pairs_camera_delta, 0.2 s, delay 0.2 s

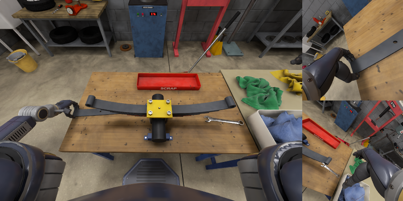R 440 -71 307, 0 56 83, 0 -83 56, 96, tips 15 -12 123, 21 106 124, 4 106 125, -13 107 122, -28 104 102. L -475 73 705, 0 55 84, 7 84 -55, 43, tips 16 -16 124, 24 -74 125, 7 -74 125, -10 -43 56, -22 -42 51. Base. Head 0 56. Camera 644, 0 -56 -83

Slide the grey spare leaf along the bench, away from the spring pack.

R: position x=+0 y=+0 z=+0 | L: position x=+1 y=-2 z=+0 grip=-15 thumb thumb_x=+1 thumb_y=-26 thumb_z=-6 index index_x=-2 index_y=+13 index_z=-3 middle middle_x=-1 middle_y=+13 middle_z=-4 ring ring_x=+0 ring_y=+1 ring_z=+0 little little_x=+0 little_y=+0 little_z=+0 | base forward=+0 left=+0 turn_left=+0.0
